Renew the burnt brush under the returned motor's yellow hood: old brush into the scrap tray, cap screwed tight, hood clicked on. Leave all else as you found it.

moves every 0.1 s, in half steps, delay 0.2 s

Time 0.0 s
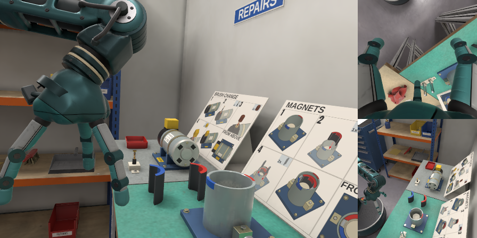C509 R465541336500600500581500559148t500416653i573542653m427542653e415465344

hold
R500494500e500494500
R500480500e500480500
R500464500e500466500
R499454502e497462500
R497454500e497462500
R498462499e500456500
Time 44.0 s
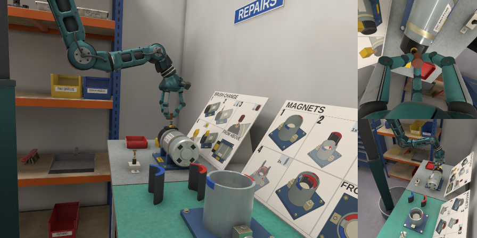C509 R491533493500600500401500484021t500482651i517510651m484509651e415487460

R401520457499538502500
R406534460499536502500
R426558468499530502500
R447580477499522502500
R469596487499512502500
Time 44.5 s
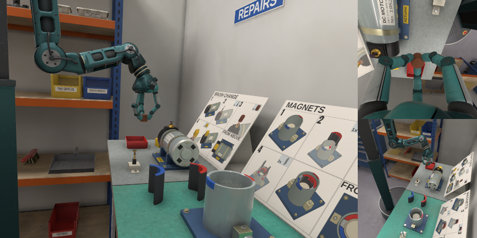C509 R467540483501600500401501516021t500482651i517510651m484509651e394491450

R487600494
R496598499500502500500
R500590500
R500566500
R500540500
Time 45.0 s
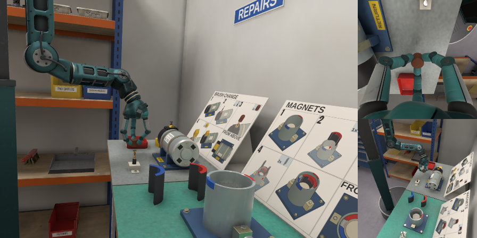C509 R462566481500600500402500522021t500482651i517510651m484509651e393491449

R500518500
hold
hold
Rt500523487i470482479m529484480
Rt500508496i489493495m511494495
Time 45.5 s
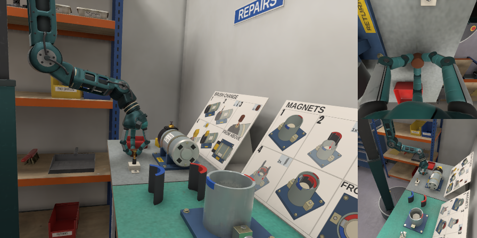C509 R462571481500600500402500522022t500481651i517510651m483510651e394491450

Rt500499500i500500501m500500501
Rt500499500i501500500m499500500
Rt500499500i501501500m499501500
Rt500499499i501501499m499501499
Rt500495500i505503500m495503500
Rt500491500i507504500m493504500
Rt500492501
Rm496502501
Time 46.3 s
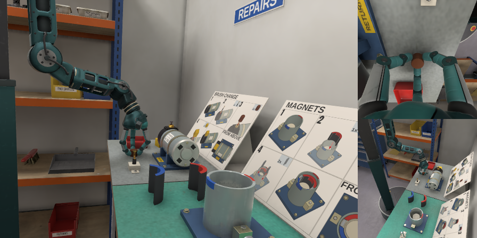C509 R462571481500600500402500522031t500477651i521512652m479512651e394491450

R500496500t500499501
R500482500
R500464500
R500434500
R502408501
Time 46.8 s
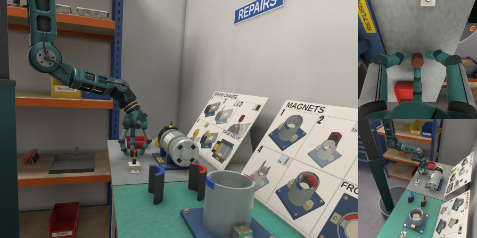C509 R462569481500600500402500522043t500470652i526515652m474515653e393491449

R503394503
R509394505
R533402514
R558416524
R580442535
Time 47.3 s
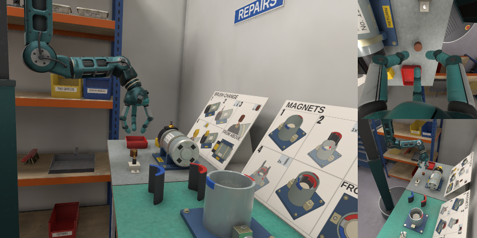C509 R464544482501600500402501522043t500470652i526515652m474515653e394491449

R595468542
R601484544
R598494541
R577516532
R552536522
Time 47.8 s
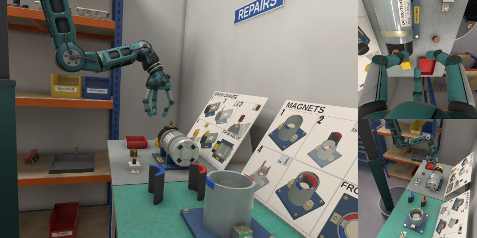C509 R487532491500600500402500522043t500470652i526515652m474515653e417487463

R524544512
R506538502
R498522499
R498508499
hold
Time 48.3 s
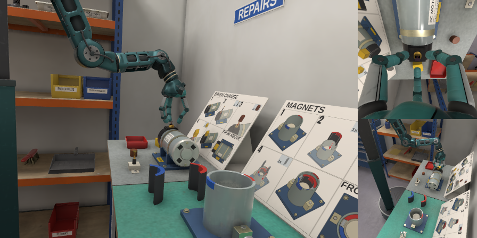C509 R497541495499600500402500522043t500470652i526515652m474515653e423484466

hold
Rt500505500i497498501m504497500
hold
Rt500505500i496498500m505497500
Rt500505500i495497500m505497500
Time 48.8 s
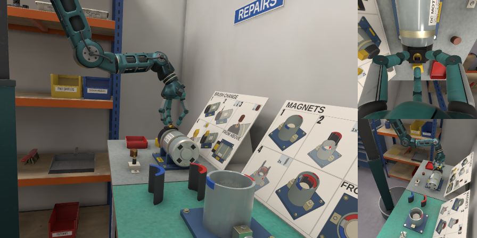C509 R497542495500600500402500522037t500474653i524514653m477514653e423484466

Rt500505500i495497500m505497500
Rt500505500m505497500
Rt500505500i495497500m505497500
Rt500505500i495497500m505497500
Rt500505500i495497500m505497500
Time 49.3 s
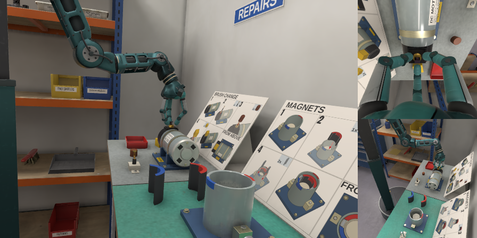C509 R497541495500600500402500522023t500481653i518511653m483510653e422484466

Rt500505500i495497500m505497500
Rt500505500i495497500m505497500
Rt500505500i495497500m505497500
Rt500505500i494497500m505497500
Rt500503498i495497497m504497497
